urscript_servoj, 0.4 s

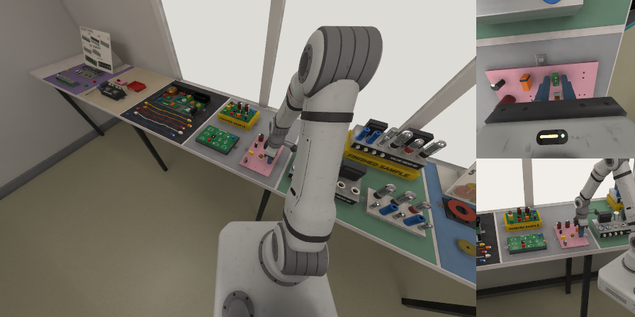R joints 2 28 125 -1 27 118, 482 -16 31, 0 0 -100, -87 49 0, 22. Torso joints 521. Base. Head 0 53. Camera -1 150 682, 60 0 -80, 0 -100 0
servoj([0.0346, 0.4811, 2.1865, -0.0105, 0.4728, 2.0543])
rq_move(203)
set_torso([0.521])
set_base([0.000, 0.000, 0.0000])
set_head([0.0003, 0.9242])

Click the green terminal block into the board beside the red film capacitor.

servoj([0.0343, 0.4912, 2.1886, -0.0110, 0.4598, 2.0551])
rq_move(254)
